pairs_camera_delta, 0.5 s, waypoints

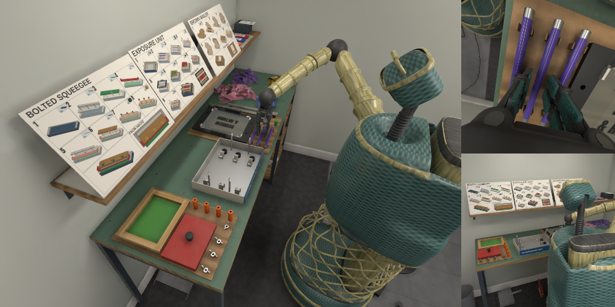R 186 -128 1462, -1 73 68, -94 -24 24, 30. Camera 937, 2 -74 -68

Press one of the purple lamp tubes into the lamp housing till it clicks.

position x=+0 y=+9 z=+8 rotation rx=-0.2 ry=-0.1 rz=+0.1
